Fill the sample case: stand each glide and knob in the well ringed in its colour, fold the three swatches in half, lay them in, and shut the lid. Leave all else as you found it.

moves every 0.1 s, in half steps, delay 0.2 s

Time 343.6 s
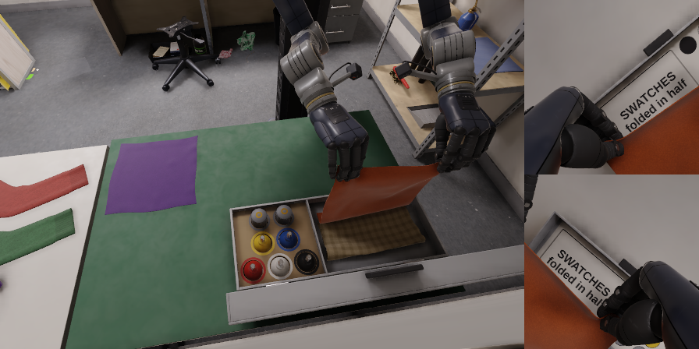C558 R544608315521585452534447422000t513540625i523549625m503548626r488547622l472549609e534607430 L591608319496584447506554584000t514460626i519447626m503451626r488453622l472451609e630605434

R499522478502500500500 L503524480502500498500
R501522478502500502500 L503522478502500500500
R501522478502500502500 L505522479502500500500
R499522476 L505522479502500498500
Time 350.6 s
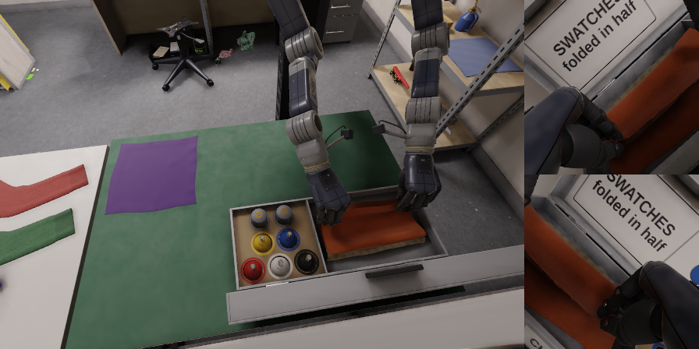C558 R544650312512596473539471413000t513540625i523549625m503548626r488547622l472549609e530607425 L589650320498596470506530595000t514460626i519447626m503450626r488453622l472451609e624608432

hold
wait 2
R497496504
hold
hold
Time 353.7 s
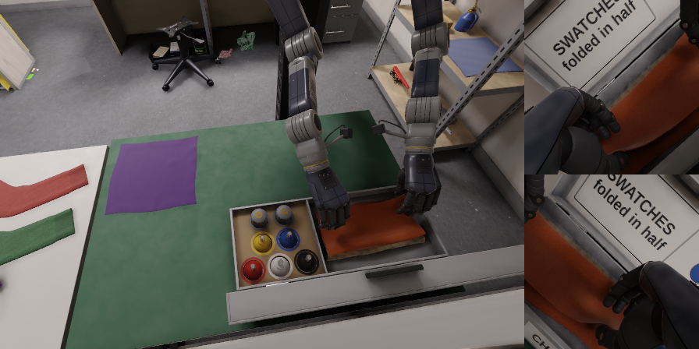C558 R544650312511596474539472412023t515528624i521566625m504566625r487566621l472568609e530607425 L589651320498596472506528596023t515472625i521434625m504434625r487434622l473431609e624608432

R499500510515500506500 L497498510514500498500
R498498512513500506500 L499496508514500500500
R498492512511500506500 L497492510514502500500
R498482512510500503500 L497482510510502499500
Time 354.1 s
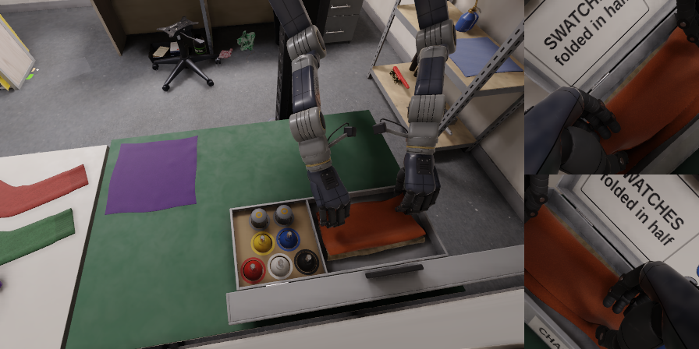C558 R544651315506599484540483410023t515528624i521566625m504566625r487566621l472568609e532605423 L589651322499598483507517598023t515472625i521434625m504434625r487434622l473431609e625604428

R498470512504500501500e512490498 L496470512
R498462516498500500500e513496508 L498460512498500500500
R497460520494500499500 L500458516494500499500
R495462521492500497500 L497462520492500501500
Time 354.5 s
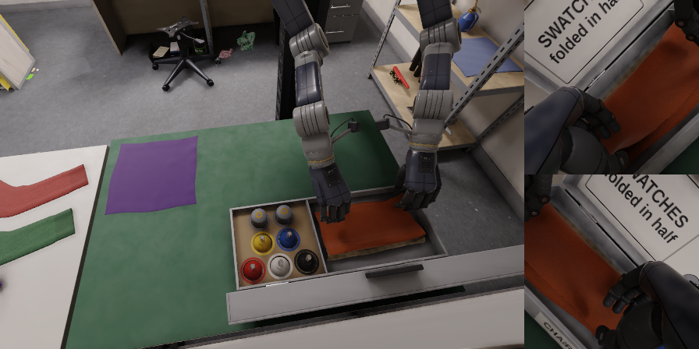C558 R543647317505599489540488409023t515528624i521566625m504566625r487566621l472568609e533604422 L588648324499599489508511599023t515472625i521434625m504434625r487434622l473431609e626602427

R495464521491500495500 L497464522490500501500
R497466524491500495500 L497468524490500501500
R497472524492500497500 L497470524492500501500
R495476520494500497500 L495476521494500501500
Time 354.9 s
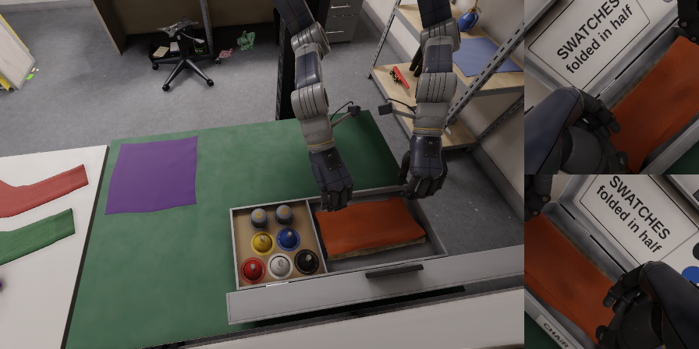C558 R543639321507598483540482410023t515528624i521566625m504566625r487566621l472568609e534606427 L588639327499599483507517598023t515472625i521434625m504434625r487434622l473431609e628605431

R496482516496500497500 L495482518494500501500
R498488514496500497500 L498488514496500499500
R499494508 L499492508
hold
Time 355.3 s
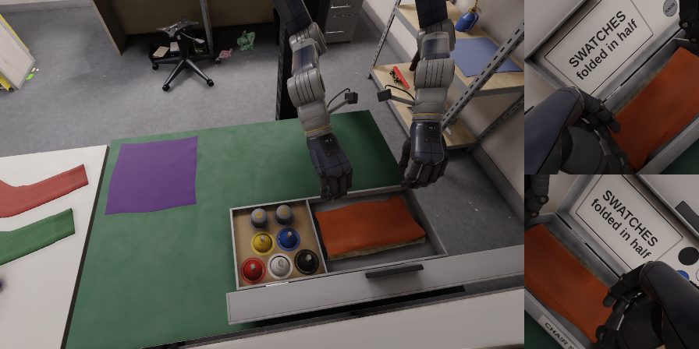C558 R542634325509597479539477411023t515528624i521566625m504566625r487566621l472568609e533608432 L588634331498597477507523597023t515472625i521434625m504434625r487434622l473431609e629608436

hold
R498498502
hold
Le490506503
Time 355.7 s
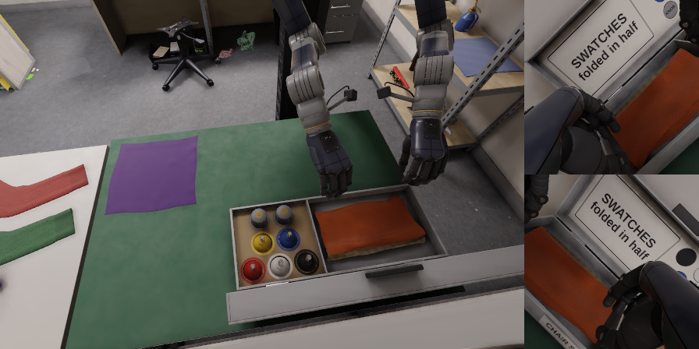C558 R542633325509597478539476411023t515528624i521566625m504566625r487566621l472568609e533609433 L588633332498597477507523597023t515472625i521434625m504434625r487434622l473431609e629608436

Le475516507
Le469520508
Le467518507
R499498504t500495500i500505500m500504500r500505500l500505500 L499498504t500504500i500496500m500496500r500496500l500497500e468516510
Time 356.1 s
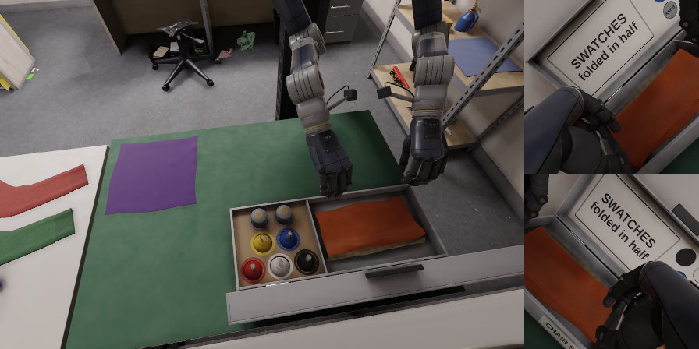C558 R542633325509597478539476411023t515528624i521566625m504566625r487566621l472568609e533609433 L587633332498597477507523597023t515472625i521434625m504434625r487434622l473431609e624611437

R498498514498498500500t500487500i500513500m500513500r500513500l500513500 L498500514498500500500t500512500i500488500m500488500r500488500l500488500e479516517
R494500527t500479500i500520500m500520500r500520500l499520500 L496500528496500499500t500520500i500480500m500482500r500482500l500481500
R492500541496500497500t500475500i500524500m500523500r501518501l500519498 L498500542494500501500t500524500i500476500m500480500r500476500l500479498
R491500551494500497500t501476500i500523500m500525500r500525500l501518495e479526549 L495500552494502501500t500525499i500475500m500476500r500474500l500481494
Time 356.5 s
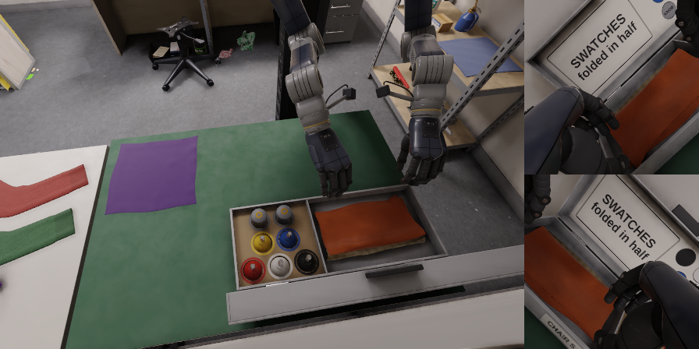C558 R542633327510597477540475412041t515519624i521575625m504575626r487576621l472578610e533610434 L587634334498597476507524597039t515480625i521426625m504426626r487426622l473423610e620614440

R490502555494500497500t500481498i500516499m500520499r500518500l501515493e472528555 L494500556494502499500t500520498i500483499m500478499l500487494
R490502555494500497500t500489498i500508499l500510495e462528555 L494502556494502499500t500512498i500491498m500486499r501490499l499490495
R488504553494500497500i500505499r500505500 L494502556494500501500i500497499r500495499l500496498
R488504553494500497500m500501500 L494502556494500501500m500498500
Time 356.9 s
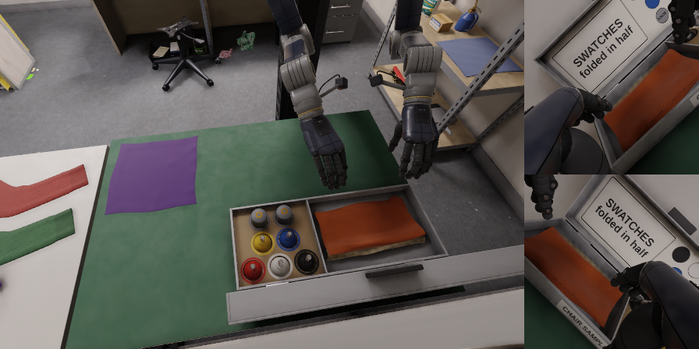C558 R540633338511596473539471413096t515491624i521602625m504604625r487603622l472602604e527615445 L586634345498596471508529595096t515509624i521398625m504397625r487397622l472400604e616619451

R490504555496500497500r500502500l500501500 L492504555494502501500r500498500l500499499
R490506555496500497500 L492504553494502501500
R489506551494500497500 L495504552494502499500l500499500
R489502547494498497500 L495504550494502499500l500499500
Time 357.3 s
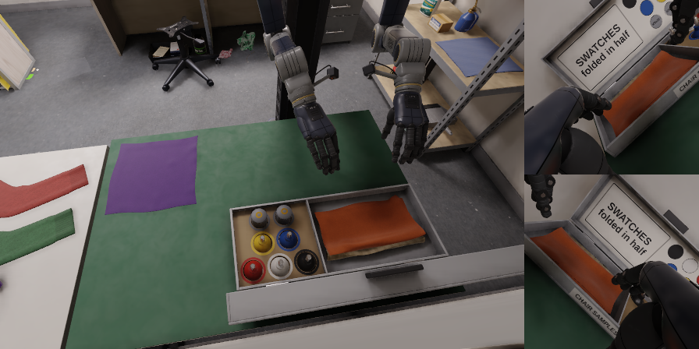C558 R538634351513594469538466414096t515487623i521605625m504607625r487607622l472604602e506623459 L585634358496594466509535593096t515512623i521395624m504394625r487393622l472396602e604624471

R490500545494498497500 L493504549494500501500
R489504551495500495500 L495504552494500501500
R490508555495500495500 L494506554494500501500
R492508557494500497500 L494506554492500501500
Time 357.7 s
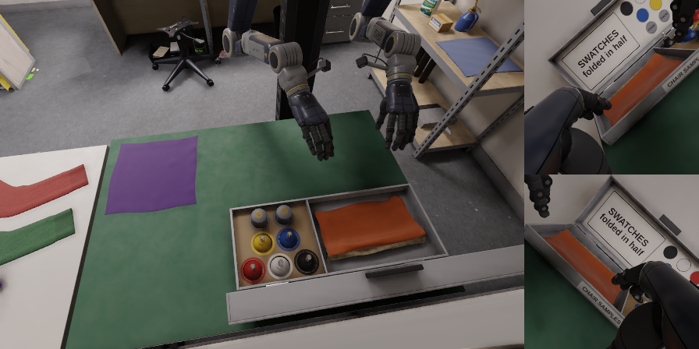C558 R536635359515592465538462416096t515487623i521605625m504607625r487607622l472603603e479622460 L584635367496592462509539592096t515512623i521395624m504394625r487393622l472395602e592623482

R492508555494500497500 L496508554492500501500
R490510553494498497500 L496510556494500501500
R490512553494498497500 L494510554494498499500
R490512553495500495500 L494512554492498499500e483460564
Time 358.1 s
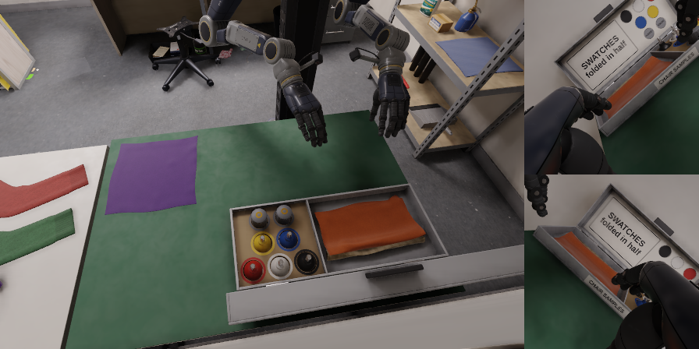C558 R534636371517590460537456418096t515487623i521605625m504607625r487607622l472603603e460615465 L583637378495590456509544589096t515512623i521395624m504394625r487393622l472395602e579617497

R490510555495500495500 L496512554492500501500e499460564
R490512555494498497500 L496512554494500501500e519462563
R492514553492498497500 L494514554494500501500e533464563
R493514551492500497500 L494516554492500501500
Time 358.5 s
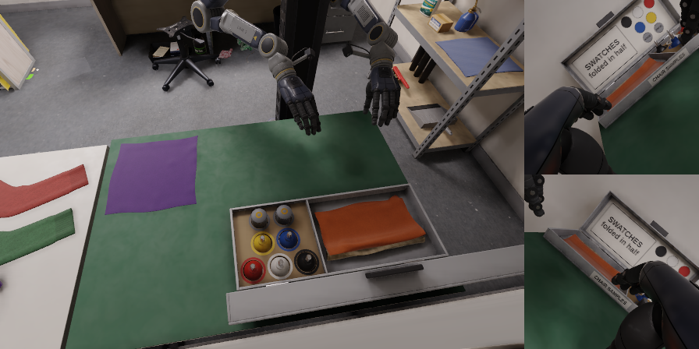C558 R531639383521587455536451421096t515487623i521605625m504607625r487607622l472603603e454607480 L581639391495587451508549587096t515512623i521395624m504394625r487393622l472395602e577606515

R491514551494500497500 L495516552492498501500
R491514551494498497500 L495514552494498501500
R491516547494498497500 L495514548494500501500
R492514541494500497500 L496514540
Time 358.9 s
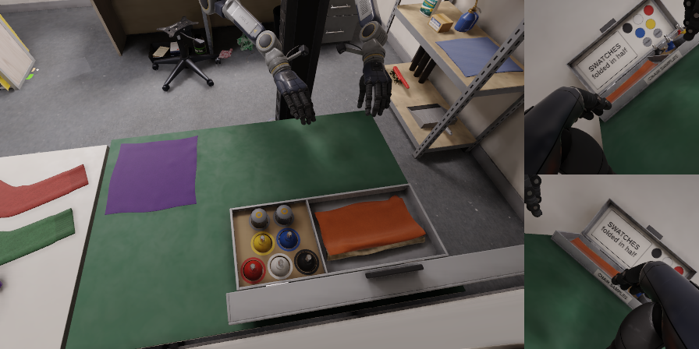C558 R529642394523584451536446424096t515487623i521605625m504607625r487607622l472603603e462600501 L580642402495584446507555584096t515512623i521395624m504394625r487393622l472395602e589598527

R493512533e613464569 L497512532496500499500
R497510524498500500500e581472540 L499508522
R496506512e544484518 L498506514498500500500
R495502503e515494506
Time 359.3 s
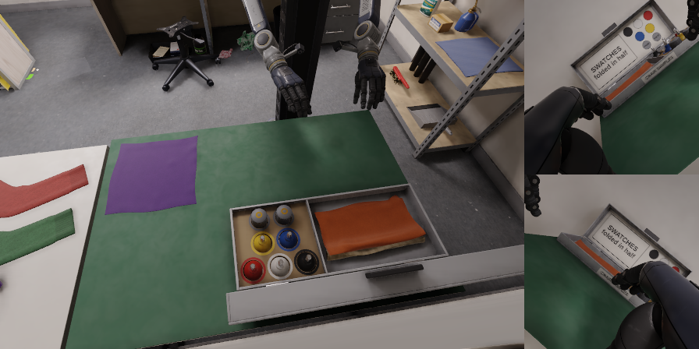C558 R528644401524582448535443425096t515487623i521605625m504607625r487607622l472603603e481594515 L579645409495582443507557582096t515512623i521395624m504394625r487393622l472395602e598594531

hold
hold
hold
hold
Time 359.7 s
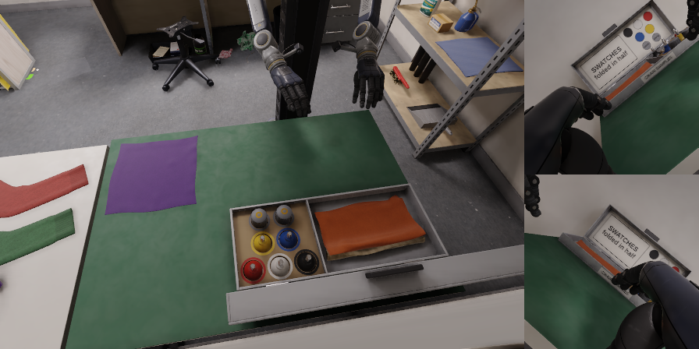C558 R528645402524582448535443426096t515487623i521605625m504607625r487607622l472603603e487592517 L579645410495582442507558581096t515512623i521395624m504394625r487393622l472395602e601593532

hold
R500502498 L498502498
R501502496
hold
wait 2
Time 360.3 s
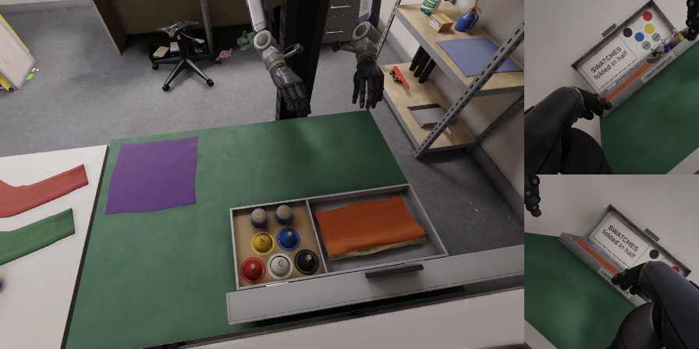C558 R528645402524582448535443426096t515487623i521605625m504607625r487607622l472603603e487592517 L579645410495582442507558581096t515512623i521395624m504394625r487393622l472395602e600593532

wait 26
B500496500
B500489500
B500481500
B500474500
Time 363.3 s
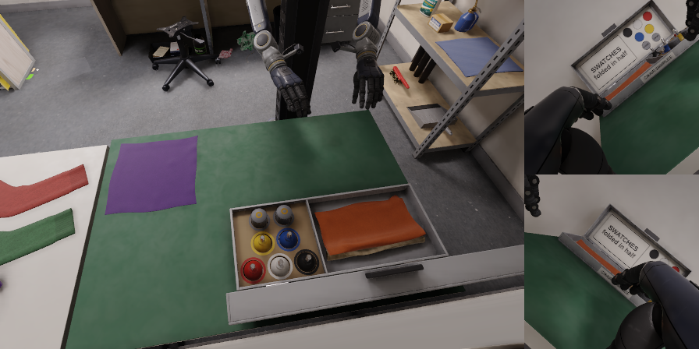C558 R527645402524582448535443426096t515487623i521605625m504607625r487607622l472603603e485592517 L578645410495582442507558581096t515512623i521395624m504394625r487393622l472395602e598593531

B500466500
B500459500
B501453500
B501448500
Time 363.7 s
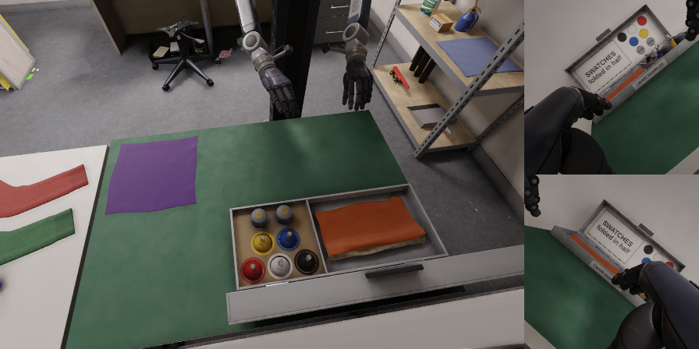C558 R515645400524582448535443426096t515487623i521605625m504607625r487607622l472603603e471592514 L566645408495582442507558581096t515512623i521395624m504394625r487393622l472395602e584593529

L498500498 B500443501
B500439501
R498500502 B500435500
B500432500
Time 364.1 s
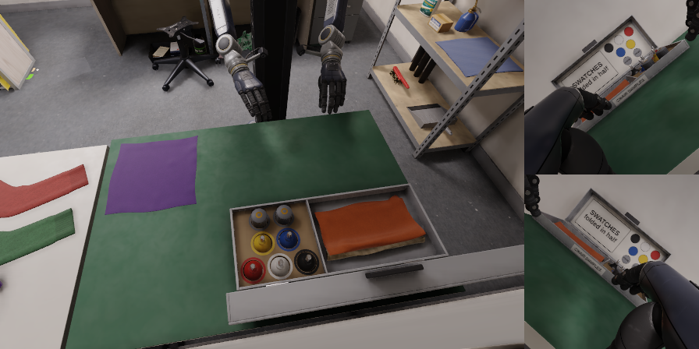C558 R492645396524582448535443426096t515487623i521605625m504607625r487607622l472603603e447592511 L543645404495582442507558581096t515512623i521395624m504394625r487393622l472395602e560593526

B500430500
B501429500
B501428500
B500429500
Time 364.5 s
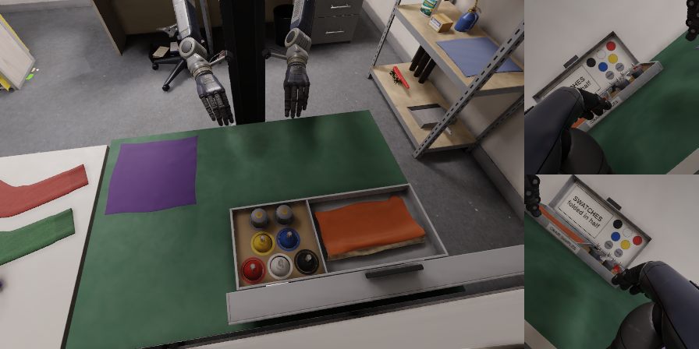C558 R462645392524582448535443426096t515487623i521605625m504607625r487607622l472603603e417592506 L513645400495582442507558581096t515512623i521395624m504394625r487393622l472395602e530593521

B500431500
B501434500
B501437500
B500440501
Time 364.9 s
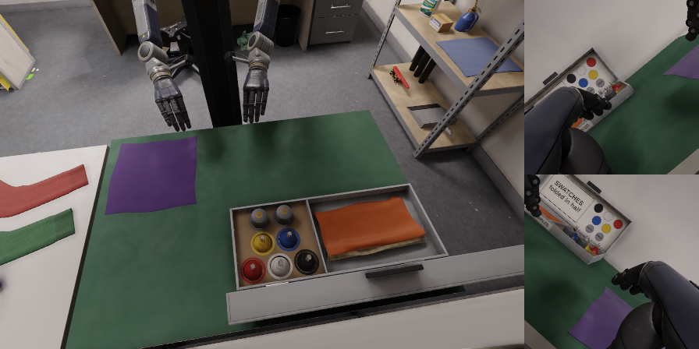C558 R431645387524582448535443426096t515487623i521605625m504607625r487607622l472603603e387592501 L482645395495582442507558581096t515512623i521395624m504394625r487393622l472395602e500593516

B500445501
B500451500
B500457500
B500463500
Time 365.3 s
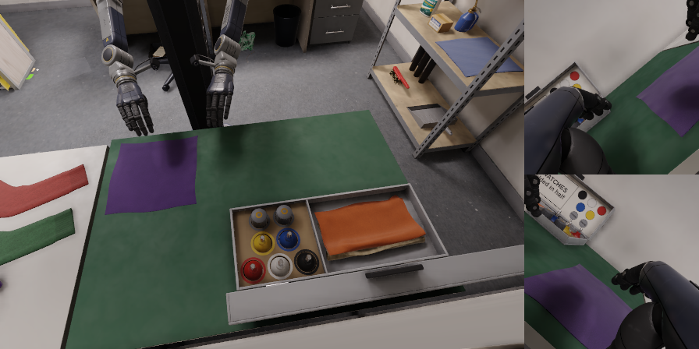C558 R406645383524582448535443426096t515487623i521605625m504607625r487607622l472603603e363592498 L457645391495582442507558581096t515512623i521395624m504394625r487393622l472395602e476593513

B500470500
B500477500
B500485500
B500493500
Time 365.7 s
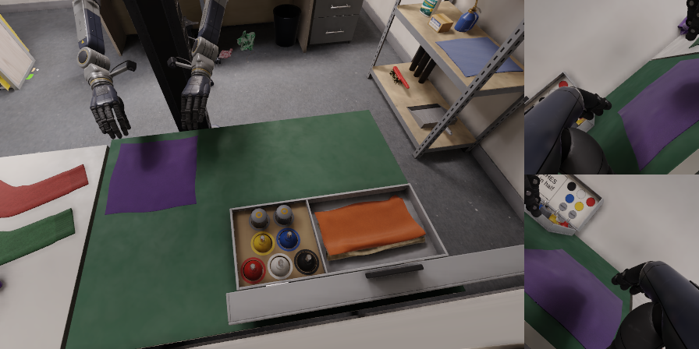C558 R391645381524582448535443426096t515487623i521605625m504607625r487607622l472603603e349592496 L442645389495582442507558581096t515512623i521395624m504394625r487393622l472395602e463593511

hold
hold
hold
hold
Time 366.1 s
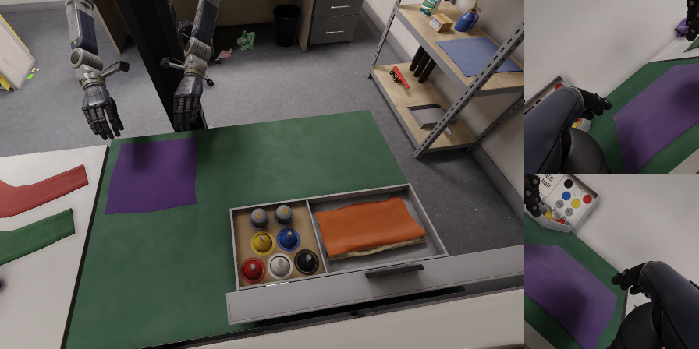C558 R389645381524582448535443426096t515487623i521605625m504607625r487607622l472603603e348592495 L440645388495582442507558581096t515512623i521395624m504394625r487393622l472395602e461593510

hold
hold
R500508500 L500508500
R500518498 L500520498
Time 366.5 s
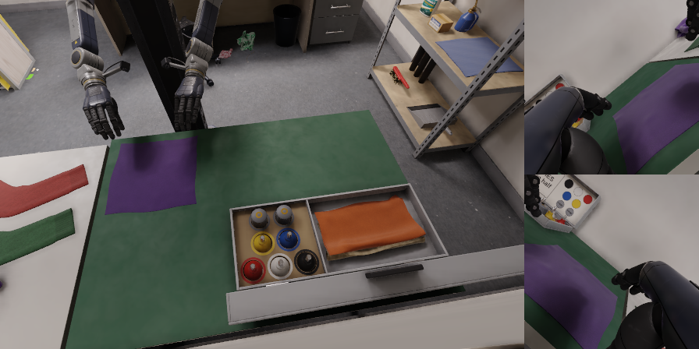C558 R389645381524582448535443426096t515487623i521605625m504607625r487607622l472603603e348592495 L440645389495582442507558581096t515512623i521395624m504394625r487393622l472395602e461593510

R498530498 L499530496
R498536498 L499534496
R496540497 L498538498
R496538497 L496538497
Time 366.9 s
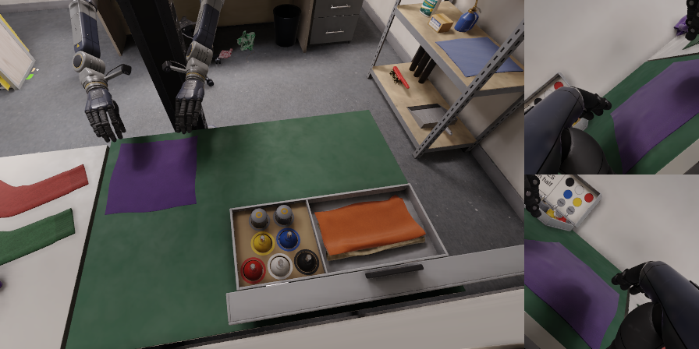C558 R389649380524582448535443426096t515487623i521605625m504607625r487607622l472603603e351593495 L440649388495582442507558581096t515512623i521395624m504394625r487393622l472395602e462595509

R498538498 L496538497
R498538498 L498536498
R498534498 L498532498
R498530500500500498500 L498528498
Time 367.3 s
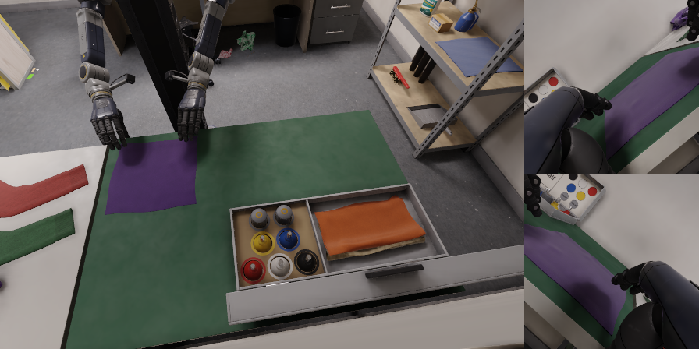C558 R388658380524582448535443426096t515487623i521605625m504607625r487607622l472603603e358597492 L439658387495582442507558581096t515512623i521395624m504394625r487393622l472395602e466600505

R498522500 L498522498
R498514500 L498514498
R498508498 L500508500
hold
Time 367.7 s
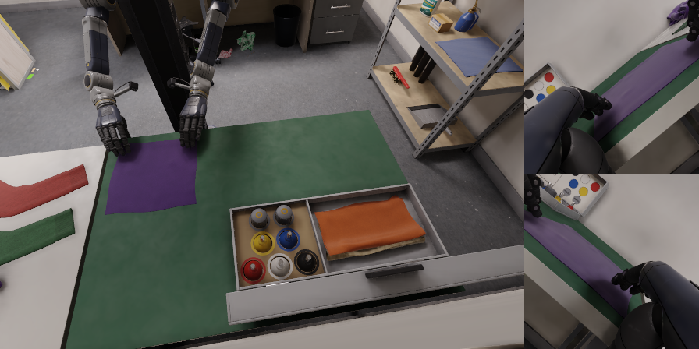C558 R388664380525582448535443426096t515487623i521605625m504607625r487607622l472603603e359599490 L439664387495582442507558581096t515512623i521395624m504394625r487393622l472395602e467602503

R500500500
hold
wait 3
R500504500 L500504500
R500508500 L500508500
